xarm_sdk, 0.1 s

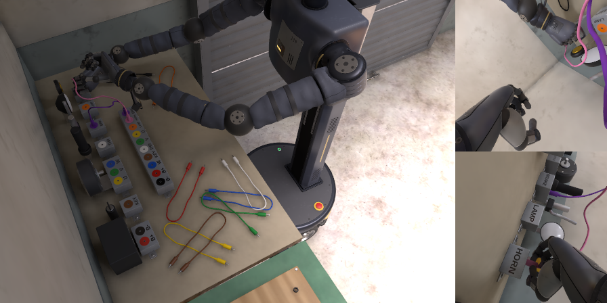R 782 -444 52, 80 -45 -39, 50 86 5, 0, tips 14 39 104, 18 59 107, 7 45 63, -10 44 56, -22 42 51. L 742 -217 322, 95 -27 14, 27 96 0, 12, tips 17 -28 107, 17 -66 108, 6 -44 74, -10 -40 66, -21 -39 60. Base. Camera 736 824 1214, -25 -51 -82, -90 44 0
right.set_servo_cartesian([782.1, -443.6, 52.2, 173.2, 67.1, 143.4])
right.set_gripper_position(0)
right.move_thumb(14.3, 38.7, 104.0)
right.move_index(18.2, 59.2, 107.5)
right.move_middle(6.6, 45.1, 62.8)
right.move_ring(-9.8, 43.6, 55.6)
right.move_little(-22.0, 42.1, 50.8)
left.set_servo_cartesian([742.4, -216.9, 321.8, 0.1, 82.1, -15.4])
left.set_gripper_position(103)
left.move_thumb(17.1, -28.0, 106.7)
left.move_index(17.3, -65.7, 108.2)
left.move_middle(6.4, -43.6, 74.5)
left.move_ring(-9.7, -40.1, 66.0)
left.move_little(-21.2, -39.0, 59.8)
base.move(0.0, 0.0, 0.0)

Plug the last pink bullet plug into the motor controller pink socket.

right.set_servo_cartesian([783.0, -442.0, 49.8, 175.2, 66.5, 145.3])
right.move_thumb(18.3, 53.2, 95.0)
right.move_index(22.2, 41.7, 97.5)
right.move_middle(6.6, 45.1, 62.9)
right.move_ring(-9.9, 43.7, 55.4)
right.move_little(-21.7, 42.1, 51.1)
left.set_servo_cartesian([746.7, -219.2, 318.8, 0.6, 82.4, -14.9])
left.set_gripper_position(101)
left.move_thumb(17.0, -27.9, 106.7)
left.move_index(17.2, -65.8, 108.1)
left.move_middle(6.3, -43.6, 74.6)
left.move_ring(-9.8, -40.1, 65.6)
left.move_little(-21.4, -39.4, 59.4)
base.move(0.1, 0.0, 0.0)
